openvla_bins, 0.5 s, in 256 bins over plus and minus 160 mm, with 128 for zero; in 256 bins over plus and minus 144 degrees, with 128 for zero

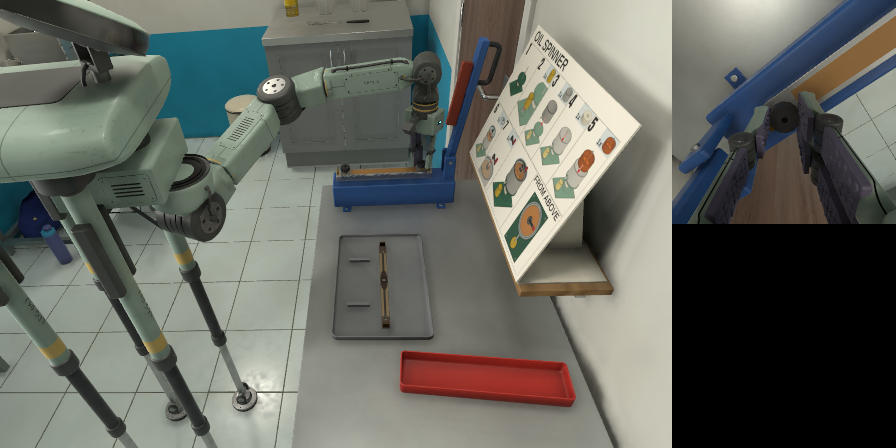R 234 -174 1217, 8 77 63, -76 -36 54, 24. Base. Camera 778, -8 -77 -63

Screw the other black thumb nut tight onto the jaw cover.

129 128 128 132 169 162 44 128 128 128
